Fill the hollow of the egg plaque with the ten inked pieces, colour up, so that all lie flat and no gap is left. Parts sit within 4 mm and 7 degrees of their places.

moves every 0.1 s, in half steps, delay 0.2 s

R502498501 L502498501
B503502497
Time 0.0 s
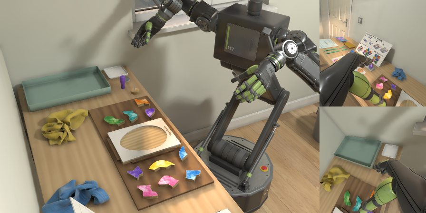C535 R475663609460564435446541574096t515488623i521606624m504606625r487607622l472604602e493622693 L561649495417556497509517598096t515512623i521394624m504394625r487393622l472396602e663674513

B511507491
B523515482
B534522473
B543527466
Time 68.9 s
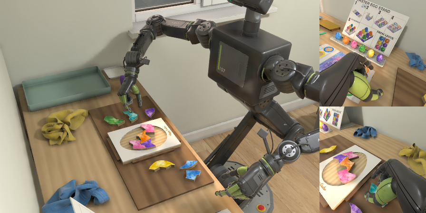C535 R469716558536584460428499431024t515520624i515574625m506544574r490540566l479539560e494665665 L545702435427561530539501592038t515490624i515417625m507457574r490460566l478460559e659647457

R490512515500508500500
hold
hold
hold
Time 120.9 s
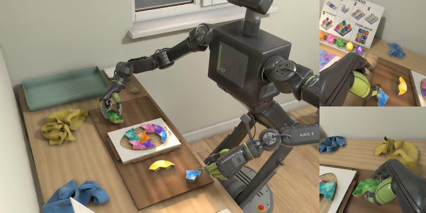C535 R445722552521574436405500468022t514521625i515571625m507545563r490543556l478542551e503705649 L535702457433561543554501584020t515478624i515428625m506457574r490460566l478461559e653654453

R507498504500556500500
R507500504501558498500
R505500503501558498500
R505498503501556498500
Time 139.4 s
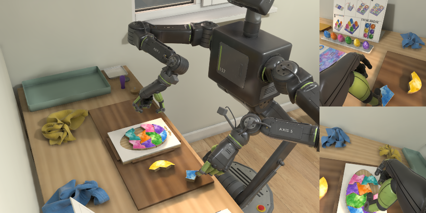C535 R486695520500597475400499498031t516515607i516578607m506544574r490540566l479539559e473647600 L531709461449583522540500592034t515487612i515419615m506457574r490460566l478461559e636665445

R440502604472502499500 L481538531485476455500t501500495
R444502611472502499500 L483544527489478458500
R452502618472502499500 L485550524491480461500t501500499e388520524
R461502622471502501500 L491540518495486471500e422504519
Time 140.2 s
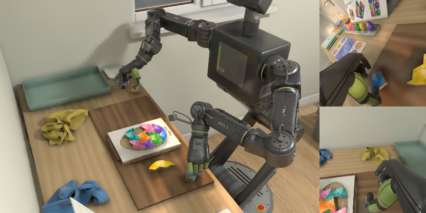C535 R462695563500578437400499500031t516515607i516578607m506544574r490540566l479539559e497656670 L525725471498600500513500599032t516485608i516421608m506456574r490460566l478461559e588675447

R495520579476502501500 L501500498
R502518553481500500500
R507512530488500500500 L501500498
R505504510
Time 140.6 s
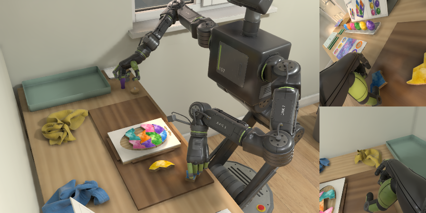C535 R460698584499564424400500502031t516515607i516578607m506544574r490540566l479539559e521652685 L525725471499600500513501599032t516485608i516421608m506456574r490460566l478461559e587675447

hold
R501498498
hold
hold
hold
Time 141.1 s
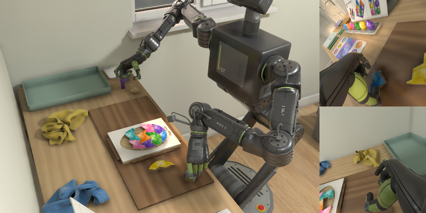C535 R460700588499560420400500502031t516515607i516578607m506544574r490540566l479539559e526652687 L525725471499600500513500599032t516485608i516421608m506456574r490460566l478461559e587675447

R502498497 L502500497
R503498495
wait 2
L503498499
hold
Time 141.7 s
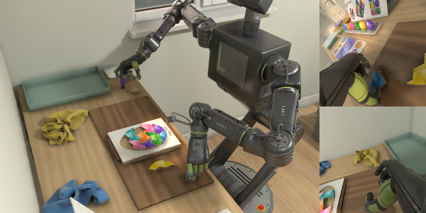C535 R460700587499560420400500502031t516515607i516578607m506544574r490540566l479539559e526652687 L525725470499600500513501599032t516485608i516421608m506456574r490460566l478461559e587675447

L501502498
L500508500e496494500
L501514503e494490499
L500520500e496494500
R503496499 L501522498e499502502
L503518499e502506501
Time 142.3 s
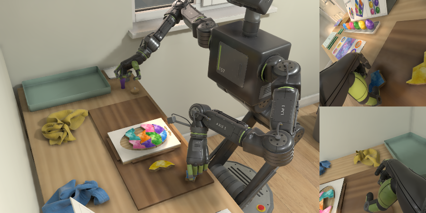C535 R460700587499560420400500502031t516515607i516578607m506544574r490540566l479539559e526652687 L525727471499600500513501599032t516485608i516421608m506456574r490460566l478461559e587674447

L503510499e499504502
hold
L500500500
Lt501496499i501505500
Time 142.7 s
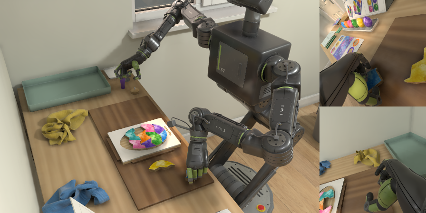C535 R461699587499560420400500502031t516515607i516578607m506544574r490540566l479539559e526652687 L525731471499600499513501599032t516485608i516421608m506456574r490460566l478461559e586675447

hold
Lt501496499i501505500
Lt500495499i500505500
Li500505500
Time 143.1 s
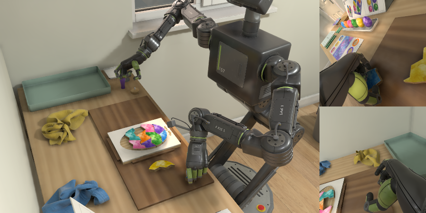C535 R461699587499560420400500502031t516515607i516578607m506544574r490540566l479539559e526652687 L525731471499600500513501599027t516482607i516425608m506456574r490460566l478461559e586675447

Lt500499499i500502499
Lt500497499i501504498m500500497r500500497l501500498
hold
Lt500496499i501505499m500500497r500500497l501500497
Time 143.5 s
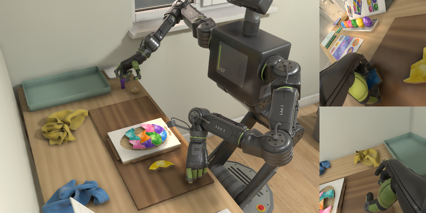C535 R461699587499560420400500502031t516515607i516578607m506544574r490540566l479539559e526652687 L525731471499600499513501599025t516481607i516427608m506456574r490460566l478461559e586675447

Lm500500497r500500497
Lm500500497l500500498
Lm500500497r500500497l500500498
hold
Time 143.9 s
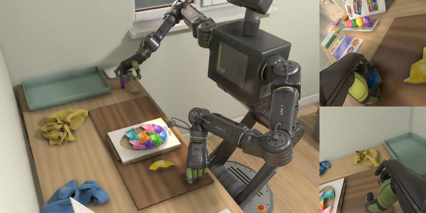C535 R461699587499560420400500502031t516515607i516578607m506544574r490540566l479539559e526652687 L525731471499600500513501599025t516481607i517427608m506456570r490460562l479461556e586675447

L501494498m500500497r500499498l501499498
L501476498e495478497
L500454500e490456494
L497436505500506500500m500500499r500499499l500499499e489438491
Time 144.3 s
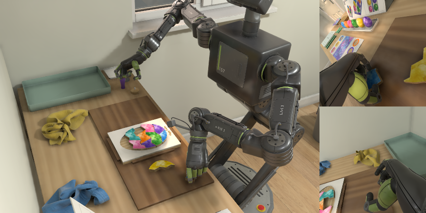C535 R461699587499560420400500502031t516515607i516578607m506544574r490540566l479539559e526652687 L525730471500600500513500599025t516481607i517427608m506456566r490460559l479460553e586675447

L492432514500516500500e484424495
L480450528500530500500e481434500
L468476539501544498500e481464504
L460492548501554498500e478486510
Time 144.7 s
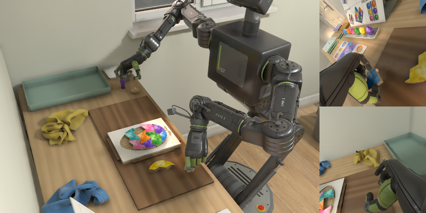C535 R461699587499560420400500502031t516515607i516578607m506544574r490540566l479539559e526652687 L523718473499600499521501598025t516481607i517427608m506456565r490459558l479459552e584662445

L457498553500558500500e478492510
L456498555500558500500e481500507
L456500555500560500500e483508508
L456500555502560501500
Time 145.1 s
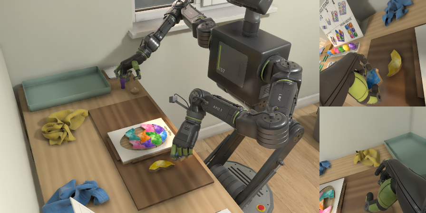C535 R461700587499560420400500502031t516515607i516578607m506544574r490540566l479539559e526652687 L514716484500600499558501582025t516481607i517427608m506456565r490459558l479459552e579657447

L457498553502560501500
L456498555502558501500
L456498555500558500500
L456498555500560500500e475492513
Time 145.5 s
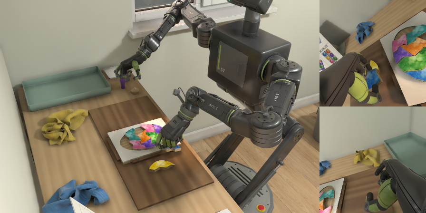C535 R461700587499560420400500502031t516515607i516578607m506544574r490540566l479539559e526652687 L504716496500600499587500549025t516481607i517427608m506456565r490459558l479459552e575658449

L456496555502560501500e474490515
L456498555502560501500e474492515
L457498553502558501500e468494520
L457498553502558501500e464492524
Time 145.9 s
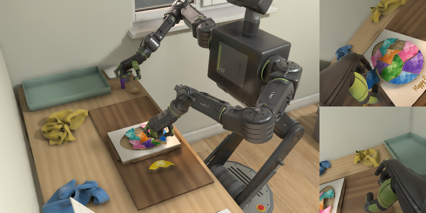C535 R461700587499560420400500502031t516515607i516578607m506544574r490540566l479539559e526652687 L494716508500600498600500506025t516481607i517427608m506456565r490459558l479459552e570657452

L459500554502560501500
L457504553501560503500
L457508553501558503500
L461518551499556502500
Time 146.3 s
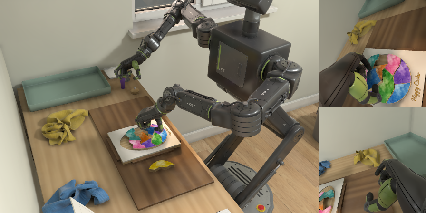C535 R461700587499560420400500502031t516515607i516578607m506544574r490540566l479539559e526652687 L484716520500600499593500463025t516481607i517427608m506456565r490459558l479459552e562655457

L465524544499550502500
L475522532502536501500
L486514519502522501500
L496506507499512502500
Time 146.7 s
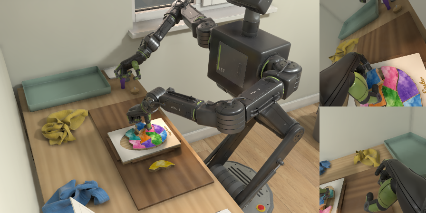C535 R460700587499560420400500502031t516515607i516578607m506544574r490540566l479539559e526652687 L476721531499600499572500431025t516481607i517427608m506456565r490459558l479459552e552660466

L502500501499504502500
R503498499
hold
L503498499
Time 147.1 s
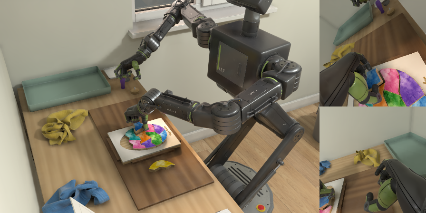C535 R461699587499560420400500502031t516515607i516578607m506544574r490540566l479539559e526652687 L474722533498600499567500425025t516481607i517427608m506456565r490459558l479459552e550663470

L502500501503500499500
L502504501504500498500
L502504501504502498500
L503504499506502499500
L503506499504500498500
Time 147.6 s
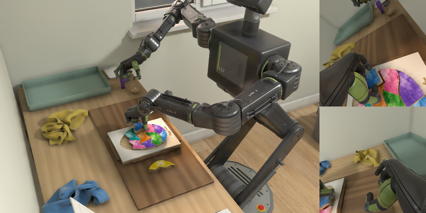C535 R460700587499560420400500502031t516515607i516578607m506544574r490540566l479539559e526652687 L474723533499600500567501425025t516481607i517427608m506456565r490459558l479459552e550664470

L503508499
L503508499
L504508498
L502508497
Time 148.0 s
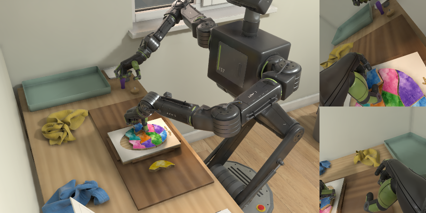C535 R460700587499560420400500502031t516515607i516578607m506544574r490540566l479539559e526652687 L474725533501600502566501425025t516481607i517427608m506456565r490459558l479459552e550666470

L501506498t500497499i500504498r500499499
Lt500499500i500501500r500499500
Lt500501500i500499500r500501500
Lt499503501i500497500r500501500
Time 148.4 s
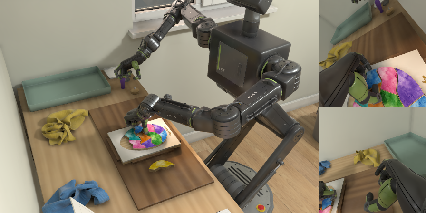C535 R460700587499560420400500502031t516515607i516578607m506544574r490540566l479539559e526652687 L474727533501600502566501425025t516481607i517427608m506456565r490458558l479459552e550668470

Lt499505502i500495500
Lt499503500i499495500m500501504r500500502l500501502
Li499497500m500501506
hold
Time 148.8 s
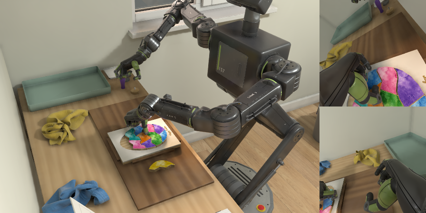C535 R460700587499560420400500502031t516515607i516578607m506544574r490540566l479539559e526652687 L474727533501600502566501425029t516483608i517424608m506456565r490459558l479459552e550668470

Lm500500504r500500502l500500502
Lm500500503
Lr500500502
L503498499m500500502r500500502l500500502
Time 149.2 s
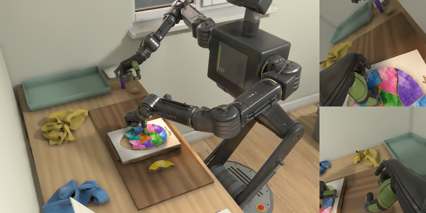C535 R460700587499560420400500502031t516515607i516578607m506544574r490540566l479539559e526652687 L474727533501600502566501425031t515485607i516421608m506457571r490459560l478460555e550668470

hold
L503496499r500500502
L503482499r500500502l500500501
L502466497t501496499i501505499r500501503l501501502e497476498
L505454489500502500500t500498500i500502500
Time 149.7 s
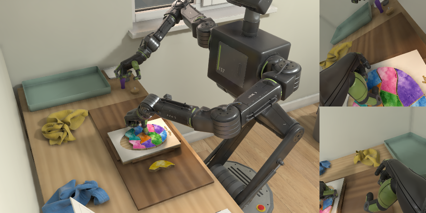C535 R460700587499560420400500502031t516515607i516578607m506544574r490540566l479539559e526652687 L474727533501600502566501425031t515485607i516421608m506457574r490459563l478460557e550668470

L512452477500504500500t501496500i501504499m500500497r500500498l501501499
L522466457500510500500t500499500i500501500m500499500r499500500l500500501
L530482436499514502500t500497499i500503499m500500499r499500500l500501500
L534494422499516502500t500500499i500501500m500500502r500500502l500500501
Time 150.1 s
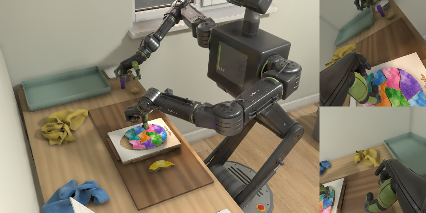C535 R460700587499560420400500502031t516515607i516578607m506544574r490540566l479539559e526652687 L476718529501600502564501424026t516481607i516425607m506457573r490460564l479461558e551663468

L536496416498518499500m500500501e542504463
L537498415498518499500e543504465
L538500413499518502500i500499500e542504467
L540506414500518500500
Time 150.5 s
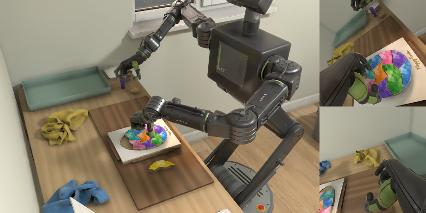C535 R461700587499560420400500502031t516515607i516578607m506544574r490540566l479539559e526652687 L483716512500600501554501416024t516481606i516426607m506457574r490460566l479461559e560664459

L539514416500518500500t501500500
L536528421497518501500
L530538429497516501500
L523534448500512500500t499500500
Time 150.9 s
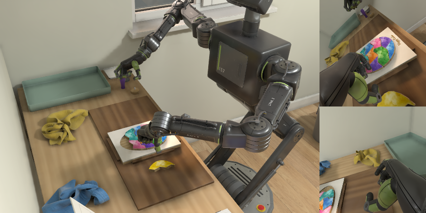C535 R461700587499560420400500502031t516515607i516578607m506544574r490540566l479539559e526652687 L491719494499600500543500410025t517481606i516425607m506456574r490460566l479461559e570666453

L515522469500506500500
L508510486
hold
L503498499
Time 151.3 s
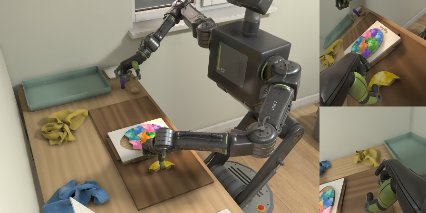C535 R460700587499560420400500502031t516515607i516578607m506544574r490540566l479539559e526652687 L495726484499600500536500407025t516481606i516425607m506456574r490460566l479461559e574670451

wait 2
L501502498
L501508498
L500518500
L502522501e496502502
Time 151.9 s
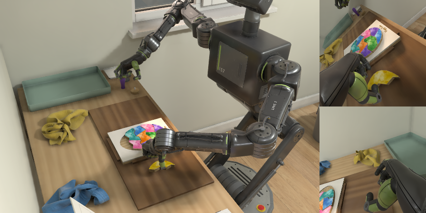C535 R460700587499560420400500502031t516515607i516578607m506544574r490540566l479539559e526652687 L495726484499600499536500407025t516481606i516425607m506456574r490460566l479461559e574670451

L503520499e499502502
L501510498
L503506499
L503500499
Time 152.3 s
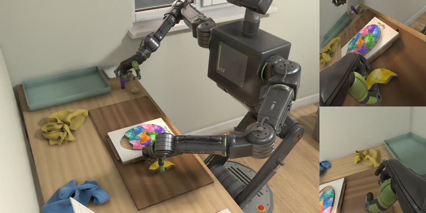C535 R460700587499560420400500502031t516515607i516578607m506544574r490540566l479539559e526652687 L495731484499600499536500407025t516481606i516425607m506456574r490460566l479461559e574671452

hold
Lt501496500i501505500
hold
Li500505500
Li500504500
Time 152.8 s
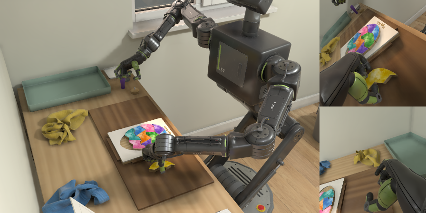C535 R460700587499560420400500502031t516515607i516578607m506544574r490540566l479539559e526652687 L495731484499600499536500407024t516480606i517426607m506456574r490460566l479461559e574672452

Li500504500
Lt500497500i500502500
Lt500501500
Lt500498499i500502499m500500498r500500498l500500499
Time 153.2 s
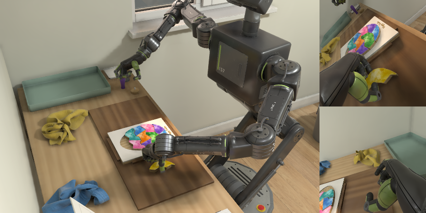C535 R460700587499560420400500502031t516515607i516578607m506544574r490540566l479539559e526652687 L495731484499600499536500407018t517477606i517432607m506457574r490460566l479461559e574672452

Lm500500497r500500497l500500497
Lt500498500m500500497r500500497
Lm500500497r500500497l501500497
Li500503500m500500497l500499498
Lr500499498
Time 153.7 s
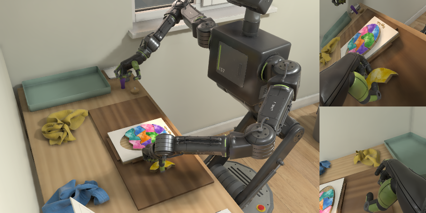C535 R460700587499560420400500502031t516515607i516578607m506544574r490540566l479539559e526652687 L495731484499600499536500407017t517476606i517432607m506456571r490460563l478461557e574672452

L503496499
L503480499
L501460498
L497442501500494500500
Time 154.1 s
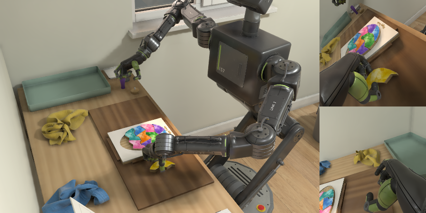C535 R460700587499560420400500502031t516515607i516578607m506544574r490540566l479539559e526652687 L495731484500600499536500407017t517476607i517433608m506456569r490459561l478460555e574672452

L491438506500486500500
L484456514500472500500
L476478520500460500500
L471492524500450500500e499480497
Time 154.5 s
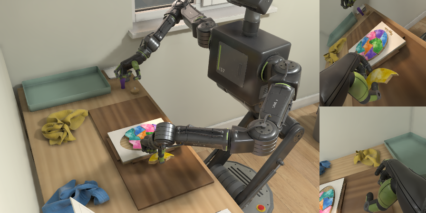C535 R460700587499560420400500502031t516515607i516578607m506544574r490540566l479539559e526652687 L493719485500600499543500410017t517476607i517433608m506456569r490459561l478460555e574667450

L466496528500446500500e496474500
L466498528500444500500
L466498528499444502500
L467498526501444503500t500497499i501504499m500500499
